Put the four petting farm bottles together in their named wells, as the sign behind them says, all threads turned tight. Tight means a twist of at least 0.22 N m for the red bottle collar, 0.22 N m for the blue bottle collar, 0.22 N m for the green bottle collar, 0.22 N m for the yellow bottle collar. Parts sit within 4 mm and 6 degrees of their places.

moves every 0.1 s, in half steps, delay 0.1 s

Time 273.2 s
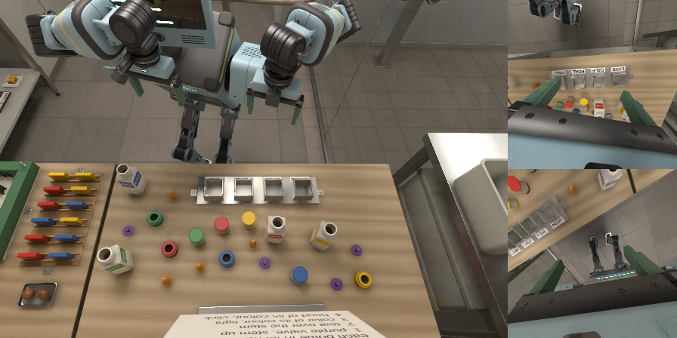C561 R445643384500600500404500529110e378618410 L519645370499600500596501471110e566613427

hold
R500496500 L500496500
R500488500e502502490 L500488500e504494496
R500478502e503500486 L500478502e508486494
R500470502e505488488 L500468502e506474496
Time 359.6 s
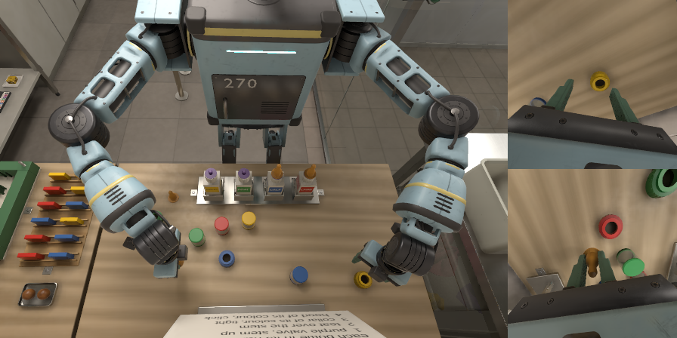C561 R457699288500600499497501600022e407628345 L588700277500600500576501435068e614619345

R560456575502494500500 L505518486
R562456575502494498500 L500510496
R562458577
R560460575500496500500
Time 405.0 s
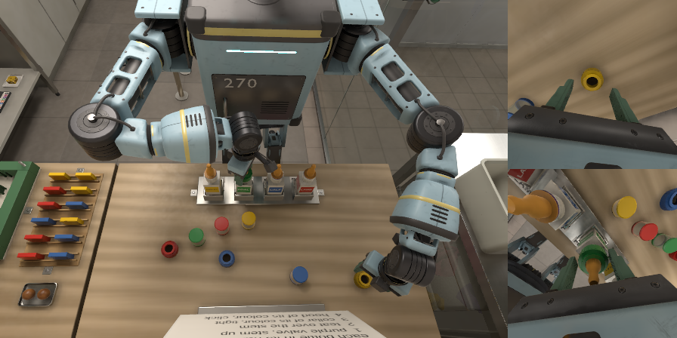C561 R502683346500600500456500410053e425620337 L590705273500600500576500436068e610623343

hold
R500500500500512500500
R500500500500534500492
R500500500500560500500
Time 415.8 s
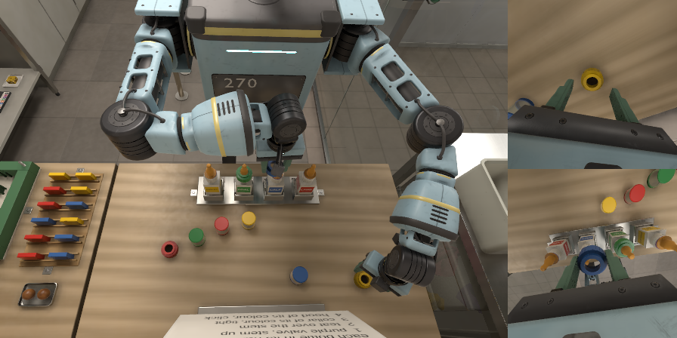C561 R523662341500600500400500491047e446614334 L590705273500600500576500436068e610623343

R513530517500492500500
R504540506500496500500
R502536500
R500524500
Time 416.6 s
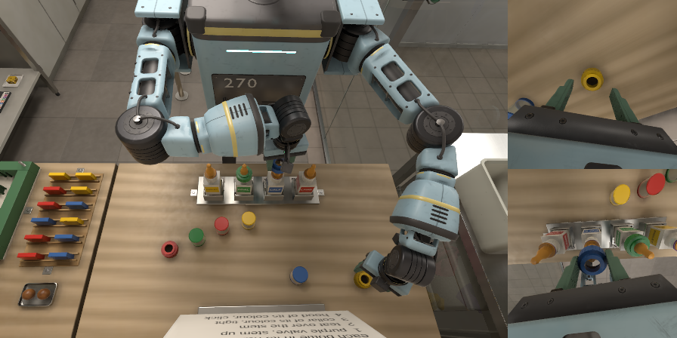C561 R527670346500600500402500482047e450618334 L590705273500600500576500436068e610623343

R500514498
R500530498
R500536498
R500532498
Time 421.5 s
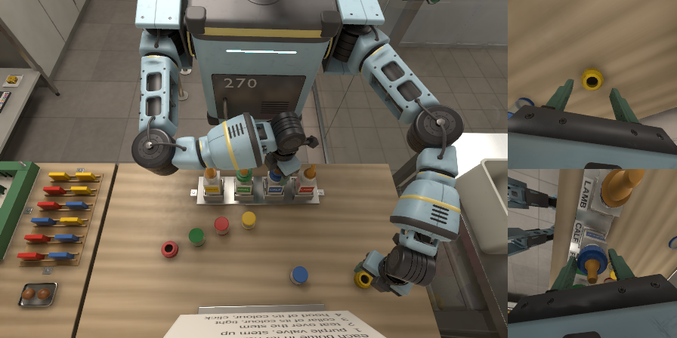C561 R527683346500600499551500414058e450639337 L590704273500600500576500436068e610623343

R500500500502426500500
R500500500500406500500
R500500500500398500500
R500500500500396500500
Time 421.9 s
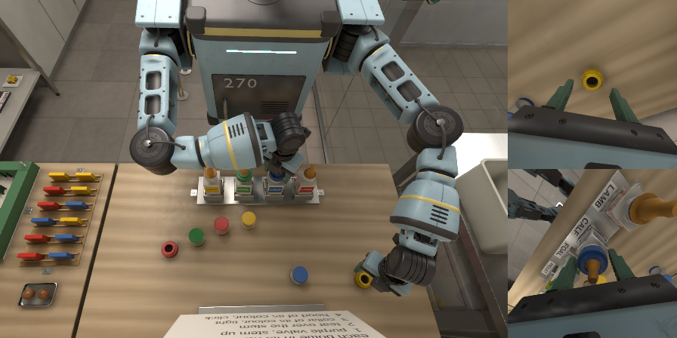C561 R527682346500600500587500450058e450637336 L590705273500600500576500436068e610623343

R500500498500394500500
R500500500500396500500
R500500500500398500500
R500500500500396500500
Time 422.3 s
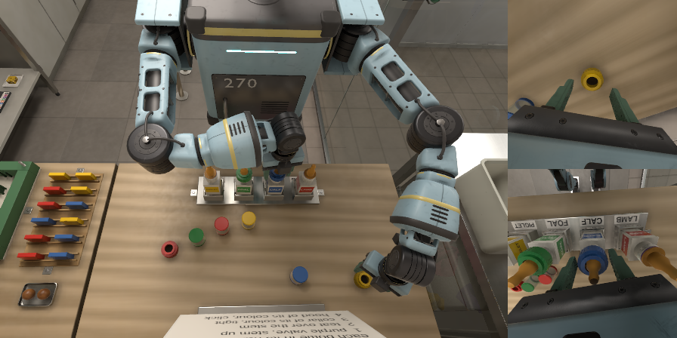C561 R527683346500600500596500527058e450633336 L590705273500600500576500436068e610623343

R500500500500396500500
R500500500500396500500
R500500500500394500500
R500500500500396500500
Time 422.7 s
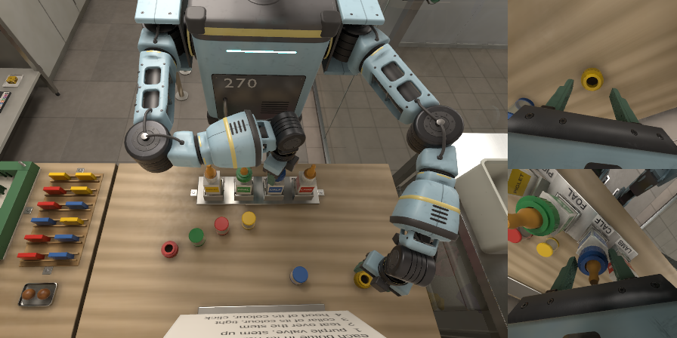C561 R527682346500600500548500588058e450630335 L590705273500600500576500436068e610623343

R500500500500396502500
R500500500500396502500
R500500500500394500500
R500500500502394500500
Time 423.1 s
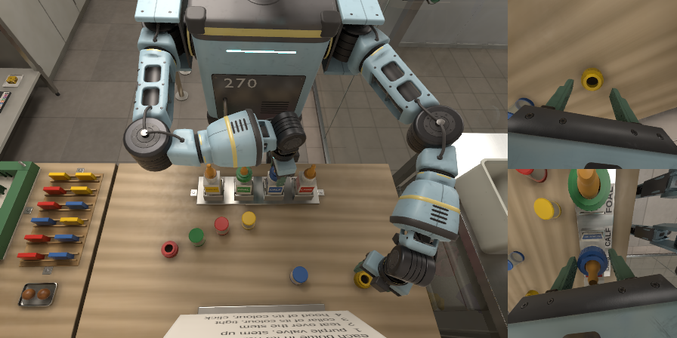C561 R527682346500600500472500596058e450628335 L590705273500600500576500436068e610623343

R500500500500396500500
R502500500500396500500
R500500500500396500500
R500500500500396500500
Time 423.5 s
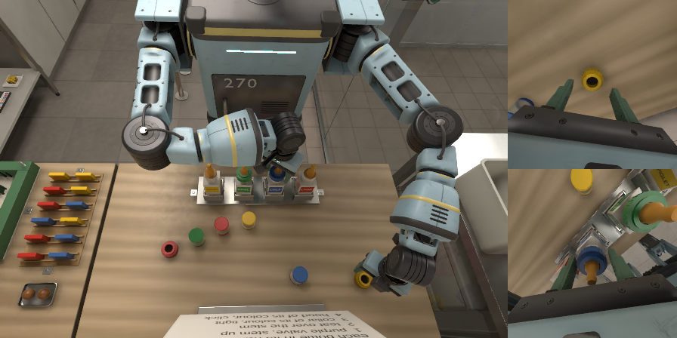C561 R527682346500600500412500547058e450626334 L590705273500600500576500436068e610623343

R500500500500396502500
R500500500500396502500
R500500500500396500500
R500500500500396500500
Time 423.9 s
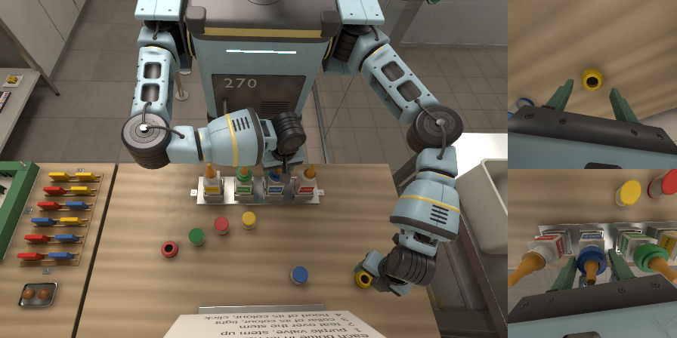C561 R527683346500600500405500470058e450624334 L590705273500600500576500436068e610623343

R500500500500394500500
R500500500500398500500
R500500500500414500500
R500500500500432502500
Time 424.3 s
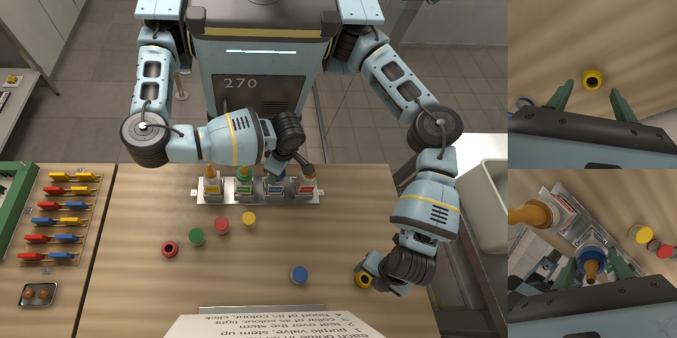C561 R527682346500600500454500411058e450622334 L590705273500600500576500436068e610623343

R500500500500452502500
R500500500500470500500
hold
R500500500500496500500
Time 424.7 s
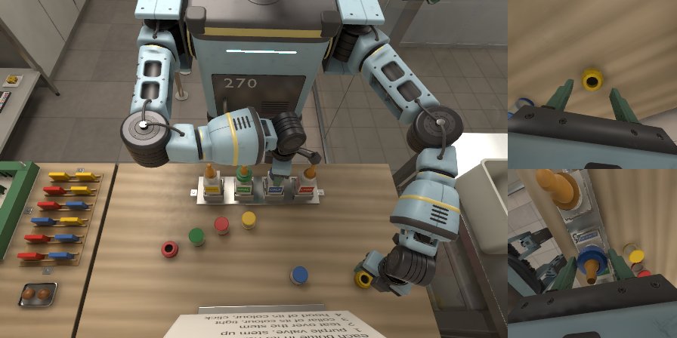C561 R527683346500600500492500400058e450622334 L590705273500600500576500436068e610623343

hold
R500500500500500500481
hold
hold
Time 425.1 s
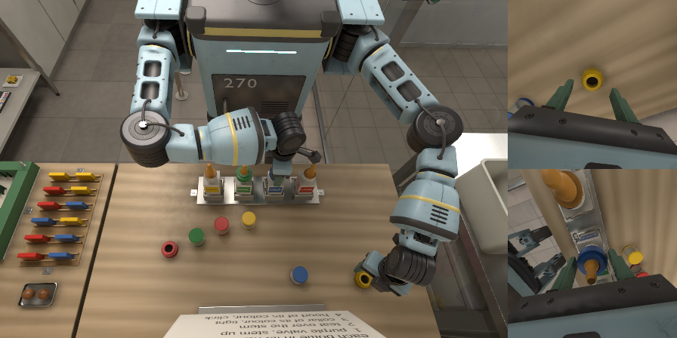C561 R527683346500600500494500400051e450622334 L590705273500600500576500436068e610623343

hold
R500500500500514500500
R500500500500534500491
R500500500500560500500
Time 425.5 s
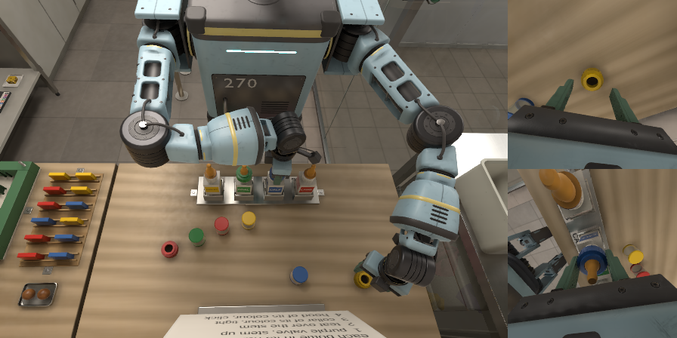C561 R527683346500600500489500401047e450622334 L590705273500600500576500436068e610623343

R500500498500586500500
R500502498500600500500
R500502500500604500500
R500502500498604500500
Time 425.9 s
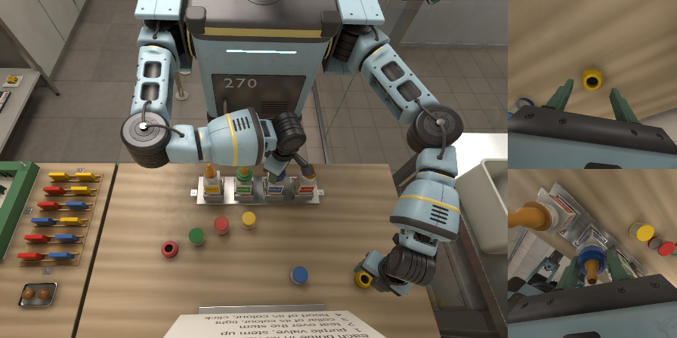C561 R527683346500600501435500424046e450623334 L590705273500600500576500436068e610623343

R500502500498606500500
R500502498498604500500
R500502498500606498500
R500502498500606498500
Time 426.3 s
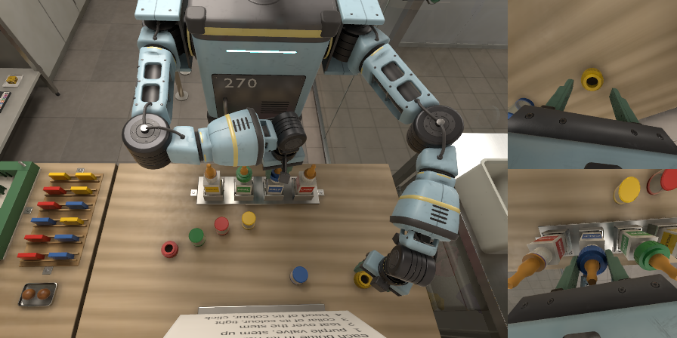C561 R527683346499600500400499493046e450625334 L590705273500600500576500436068e610623343

R500502498498604500500
R500502498498604500500
R500502498498606500500
R500502498498606500500
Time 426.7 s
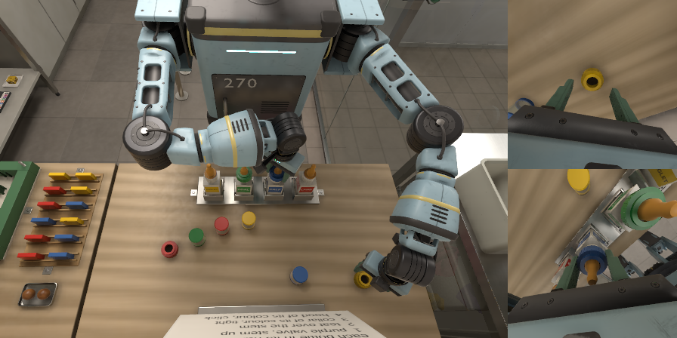C561 R527683346500600501425499566046e450627335 L590705273500600500576500436068e610623343

R500502498498606500500
R500502498498604500500
R498502498498604500500
R498502498498606500500
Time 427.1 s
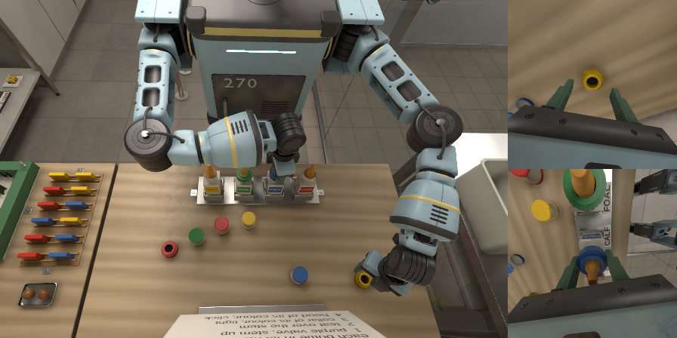C561 R527683346500600501495499600046e450629335 L590705273500600500576500436068e610623343

R498502498498606500500
R500502498498604500500
R500502498498606502500
R498502498498606502500
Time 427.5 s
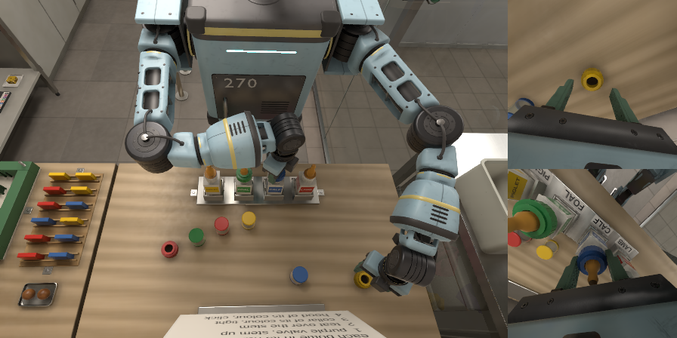C561 R527683346501600501568499573046e449632335 L590705273500600500576500436068e610623343

R498502500498606500500
R498502500498604502500
R500502500500604502500
R498502500500606500500
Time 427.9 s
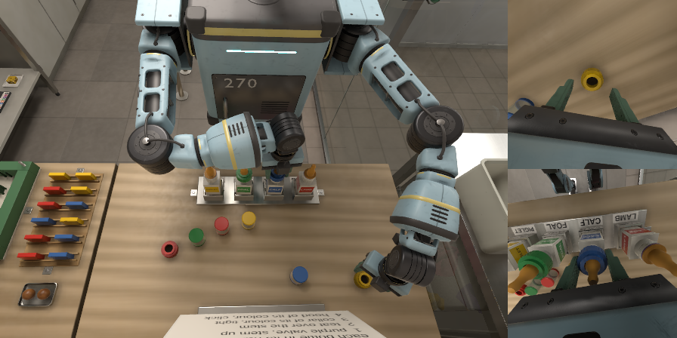C561 R527683346501600500600499502046e450635336 L590705273500600500576500436068e610623343

R498502500500606500500e502510502
R500502500500596502500
R500502500500578502500
R500502500500558500500
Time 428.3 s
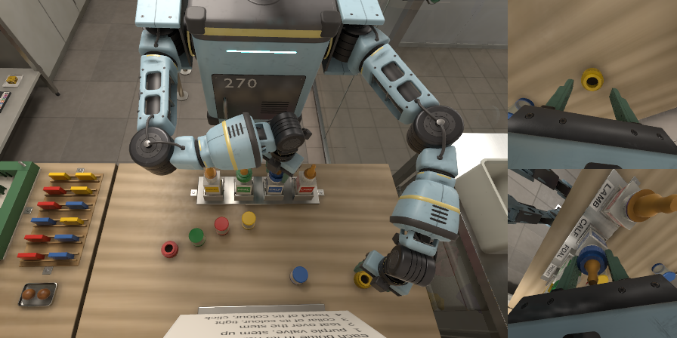C561 R527683346500600500573500432046e450638336 L590705273500600500576500436068e610623343

R498502500500538500500
R498502498500522500500
hold
R500502500
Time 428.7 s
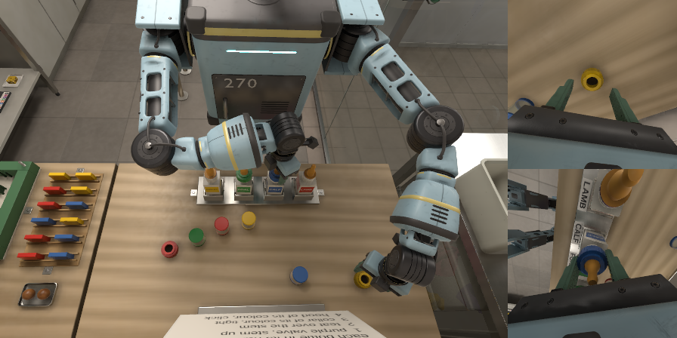C561 R527683346501600500548499412046e450640337 L590705273500600500576500436068e610623343

hold
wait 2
R500502498500500502511
hold
hold
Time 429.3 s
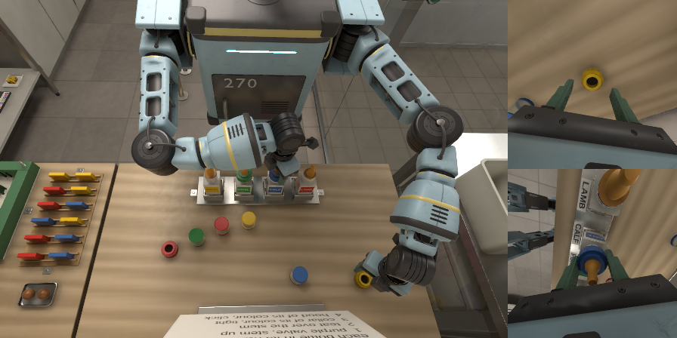C561 R527683346500600500547500411050e450640337 L590705273500600500576500436068e610623343

hold
R500500502500486500500
R500500502500466500500
R500500500500440500500
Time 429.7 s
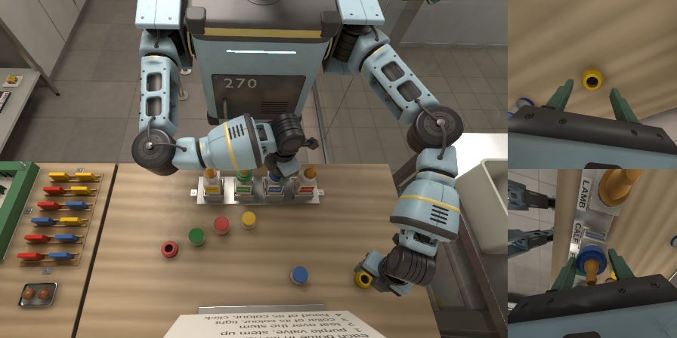C561 R527683346500600500550500414057e450639337 L590705273500600500576500435068e610623343

R500498500500414500500
R500498500502402500500
R500500500502396500500
R500500498500396500500
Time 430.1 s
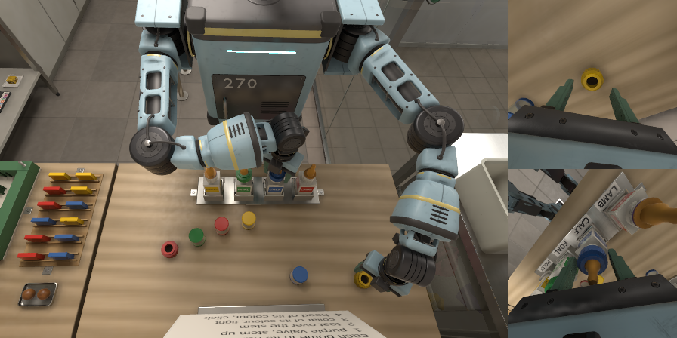C561 R527683346500600500590500456057e450636336 L590705273500600500576500436068e610623343

R500500500500396500500
R500500502500394500500
R500500500500396500500
R500500500500398500500
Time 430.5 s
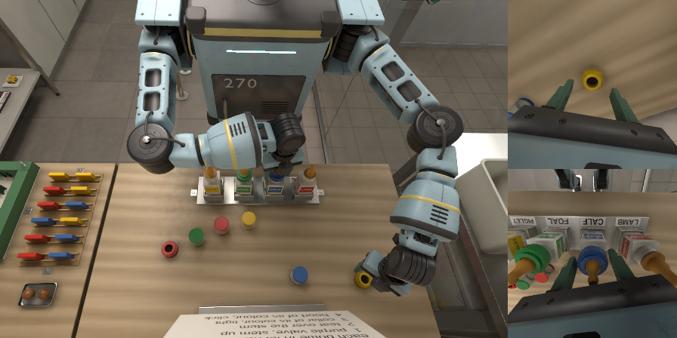C561 R527683346500600500594500534057e450633335 L590705273500600500576500436068e610623343

R500500500500396500500
R500500500500396500500
R500500500500396500500
R500500500500396500500
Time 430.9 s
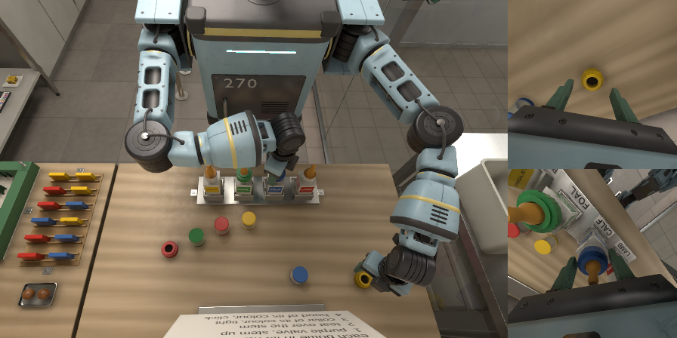C561 R527683346500600500542500591057e450630335 L590705273500600500576500436068e610623343

R500500498500396500500
R500500500500396500500
R500500500500396502500
R500500500500394502500
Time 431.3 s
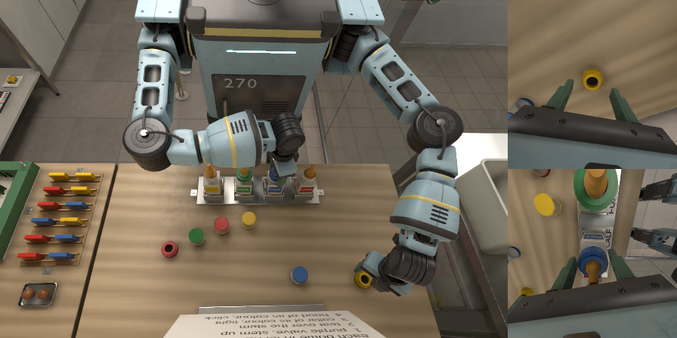C561 R527683346500600500465500594057e450628335 L590705273500600500576500436068e610623343

R500500500500396500500
R500500500500396500500
R500500500500396500500
R502500500502398500500
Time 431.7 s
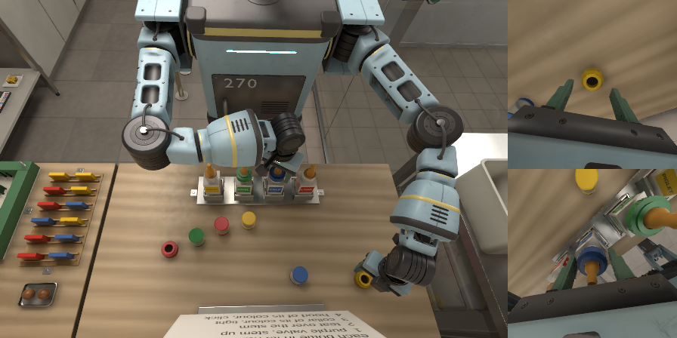C561 R527683346500600500408500540057e450625334 L590705273500600500576500436068e610623343

R500500500500396502500
R500500500500396502500
R500498500500394500500
R500500500500396500500
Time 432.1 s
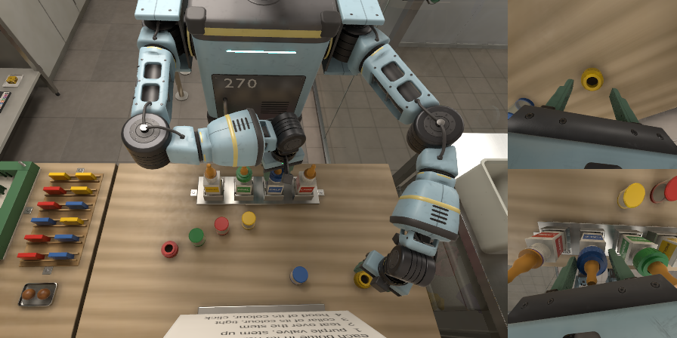C561 R527683346500600500407500463057e450624334 L590705273500600500576500436068e610623343

R500500500500396500500
R500500500500404500500
R500500500500420500500
R500500500500442500500
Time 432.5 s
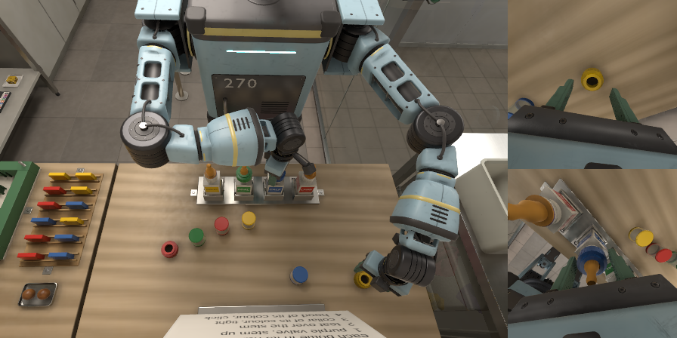C561 R527683346500600500459500409057e450622334 L590705273500600500576500436068e610623343

R500500500500464500500
R500500500500480500500
hold
hold
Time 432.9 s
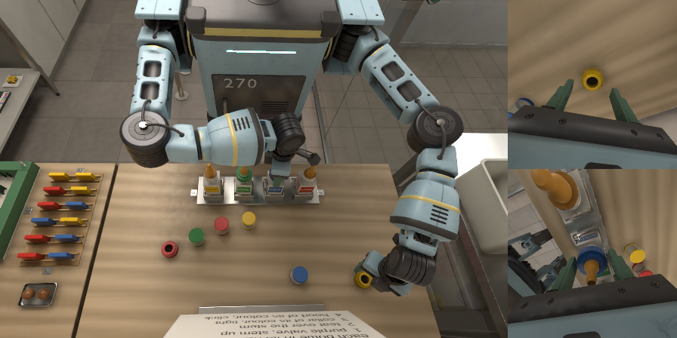C561 R527683346500600500489500401057e450622334 L590705273500600500576500436068e610623343

R500500500500500500481
hold
hold
hold
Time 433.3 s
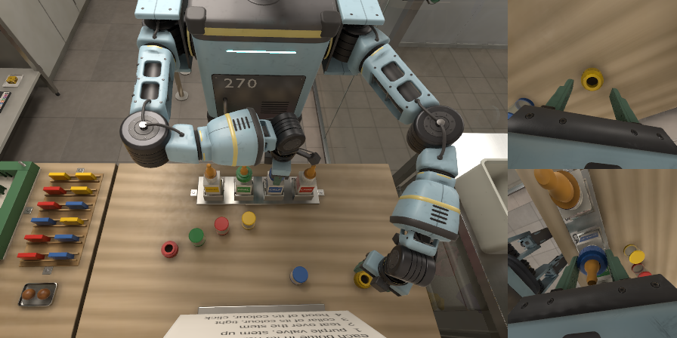C561 R527683346500600500490500400047e450622334 L590705273500600500576500436068e610623343

R500500500500504500500
R500500500500524500491
R500500500500546500500
R500500498500572500500
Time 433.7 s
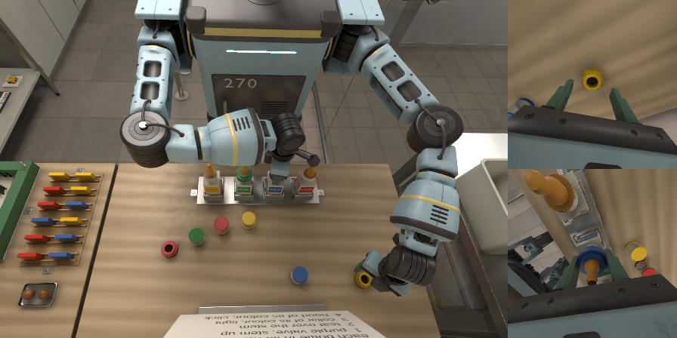C561 R527683346500600500478500402047e450622334 L590705273500600500576500436068e610623343

R500500498500594500500
R500500500500602500500
R500500500500604500500
R500500500500604500500
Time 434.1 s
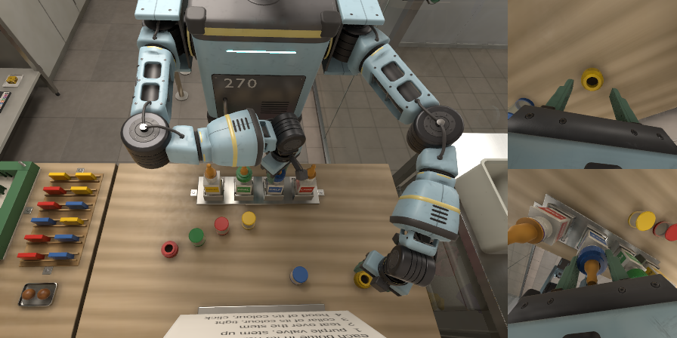C561 R527683346500600500420500440047e450623334 L590705273500600500576500436068e610623343

R500500500500604500500
R500500498498604500500
R500500498498606500500
R500500500500606500500
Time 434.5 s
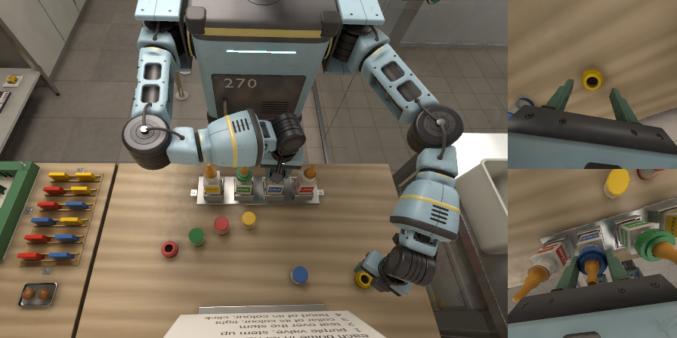C561 R527683346500600500401500515047e450625334 L590705273500600500576500436068e610623343

R500500500500604498500
R500502498498606500500
R500502498498604500500
R500500498498604500500
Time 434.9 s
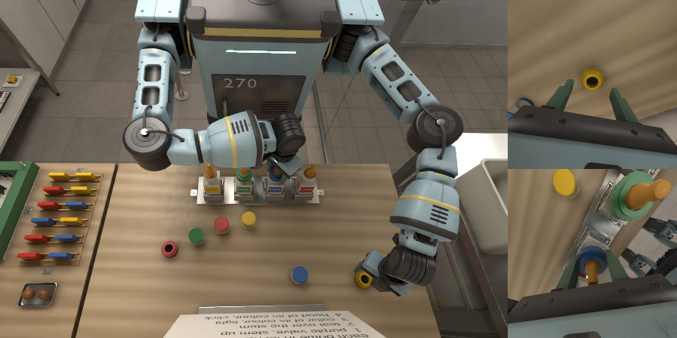C561 R527684346500600501441499581047e450627335 L590705273500600500576500436068e610623343

R500500498498604500500
R500500498498606500500
R500500500498604500500
R500502500498604500500
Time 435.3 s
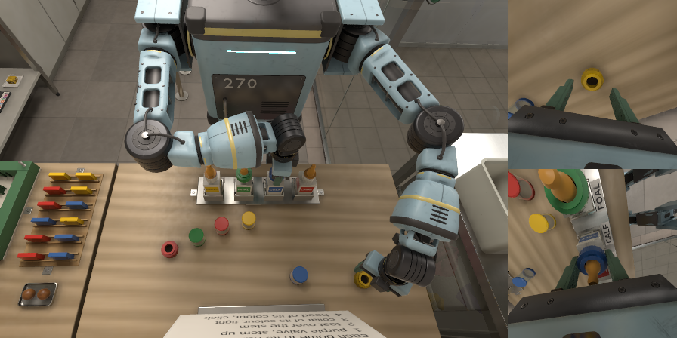C561 R527684346500600501517499599047e450630335 L590705273500600500576500436068e610623343

R500502498498604500500
R500500498498604500500
R500502498498604500500
R500502500498604500500
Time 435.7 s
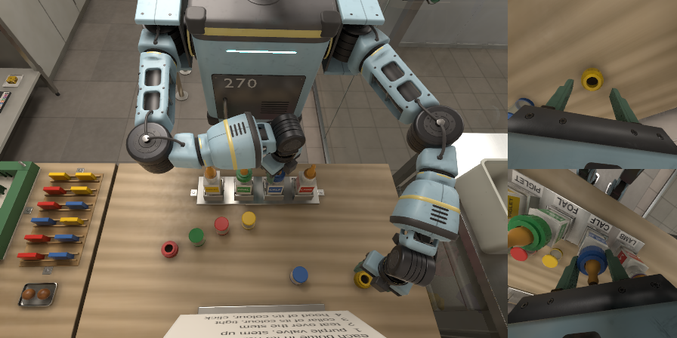C561 R527684346500600501582499558047e450633335 L590705273500600500576500436068e610623343

R500502500498606500500
R500502500498604500500
R500502498500604500500
R498502498500604500500
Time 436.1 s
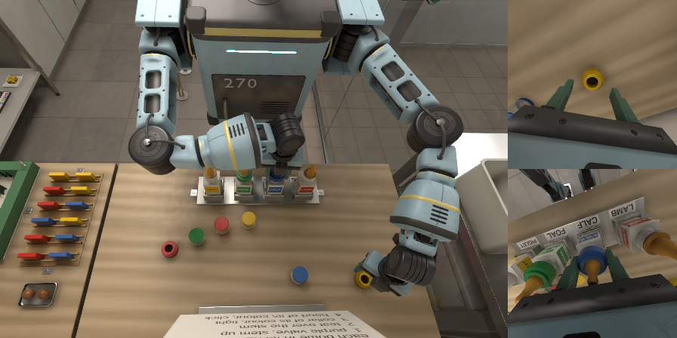C561 R527684346501600500598500482047e450636336 L590705273500600500576500436068e610623343

R498502500500602500500
R500502500500588502500
R500502500500570502500e504504500
R500502500500548500500
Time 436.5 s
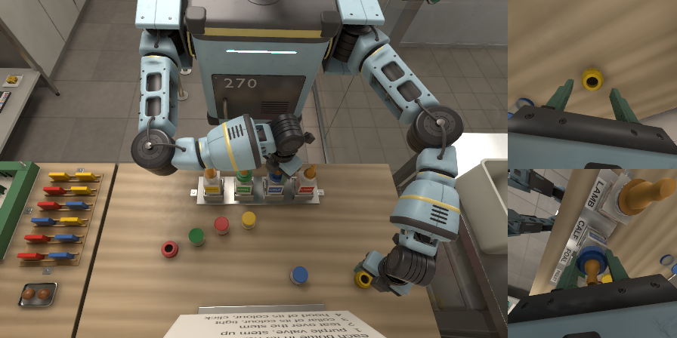C561 R527684346500600500563500423047e450640337 L590705273500600500576500436068e610623343

R498502500500530500500
R500502500500514502500
hold
hold
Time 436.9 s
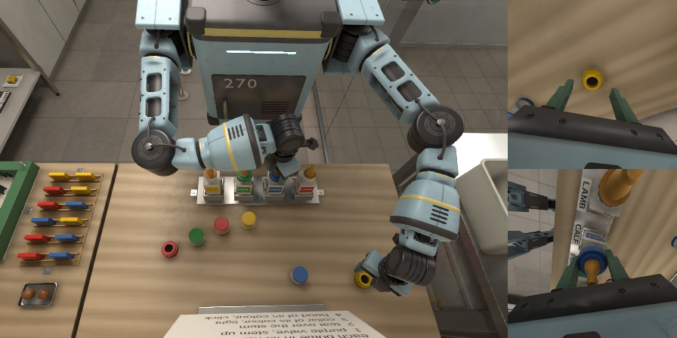C561 R527684346500600500547500412047e450640337 L590705273500600500576500436068e610623343

hold
R498502500500500500511
hold
hold
hold
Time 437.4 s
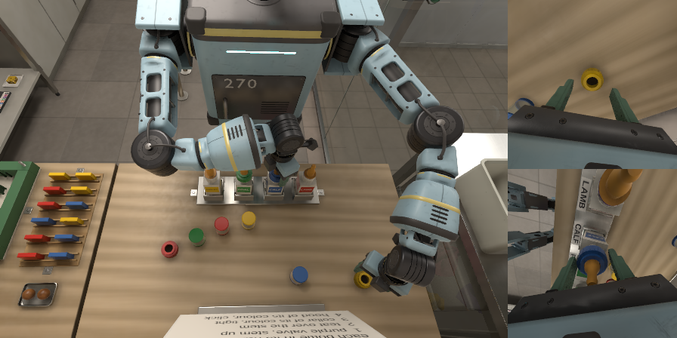C561 R527684346501600500547500412058e450640337 L590705273500600500576500436068e610623343

R502498500500486502500
R500498500500466500500
R500500500500440500500
R500500500500414500500
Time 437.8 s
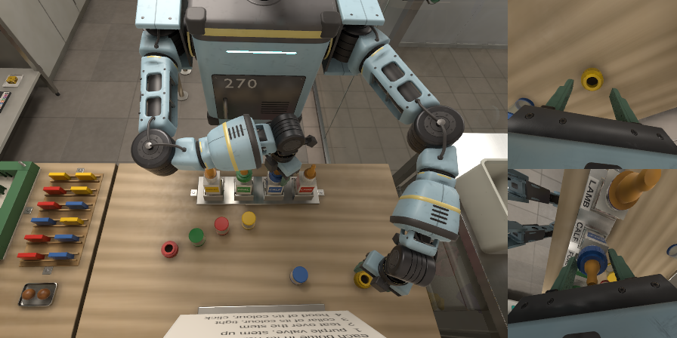C561 R527684346500600500562500421058e450639337 L590705273500600500576500436068e610623343

R500500500500400500500
R500500500500398500500
R500500500500396500500
R500500500500394500500
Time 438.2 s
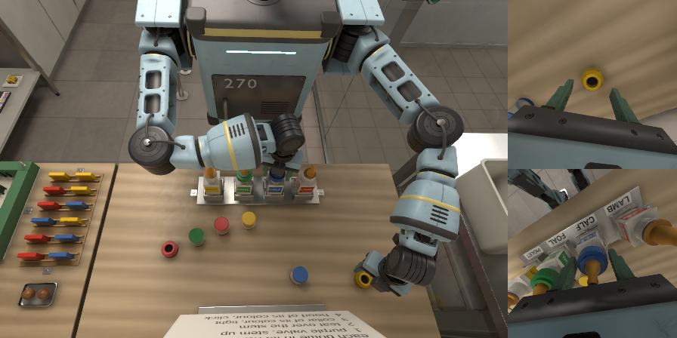C561 R527684346500600500599500485058e450636336 L590705273500600500576500436068e610623343

R500500500500396500500
R500498498500396500500
R500500500500396500500
R500500500500396500500
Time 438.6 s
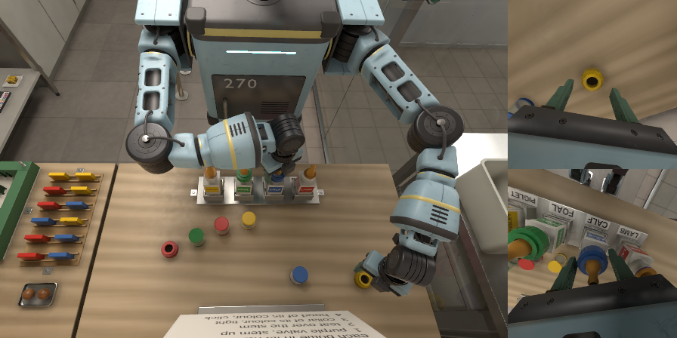C561 R527684346500600500580500560058e450632335 L590705273500600500576500436068e610623343

R500500500500396500500
R500500500500396500500
R500500500500396500500
R500500500500396500500
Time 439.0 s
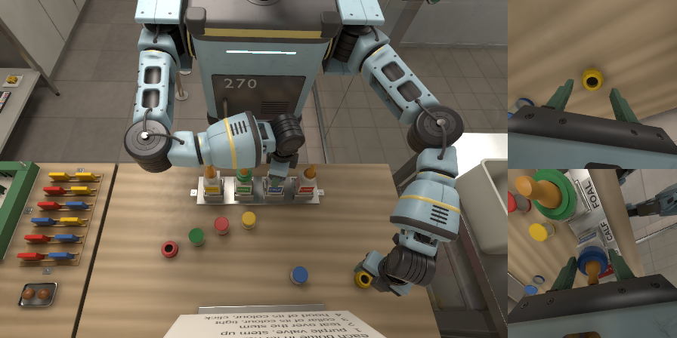C561 R527684346500600500514500599058e450630335 L590705273500600500576500436068e610623343

R500500500500394500500
R500500500500396500500
R500500500500396502500
R500500500500396502500
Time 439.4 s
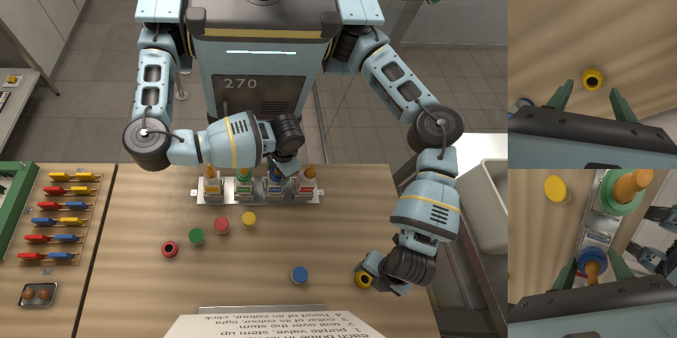C561 R527684346500600500439500579058e450627334 L590705273500600500576500436068e610623343

R502498500500396500500
R502500500500394500500
R500500500500394500500
R500500500500396500500
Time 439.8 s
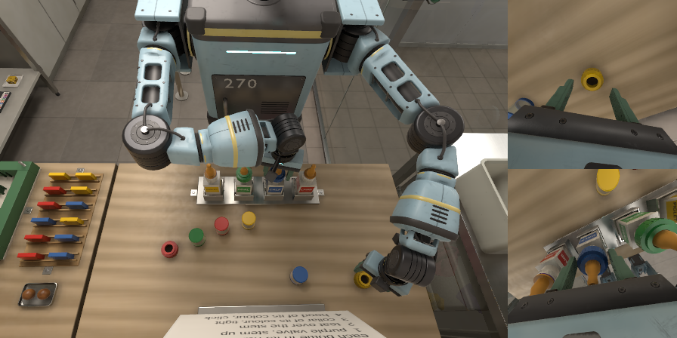C561 R527684346500600500401500512058e450625334 L590705273500600500576500436068e610623343

R500500500500396500500
R500500500500398500500
R500500500500396502500
R500500500500394502500
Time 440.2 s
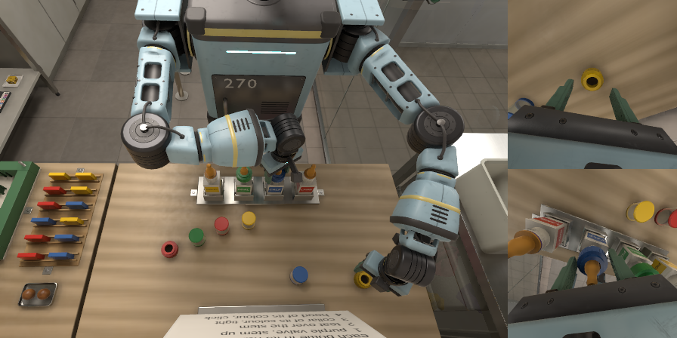C561 R527684346500600500422500438058e450624334 L590705273500600500576500436068e610623343

R500500500500404500500
R500500500500422500500
R500500500500442500500
R500500500500462500500
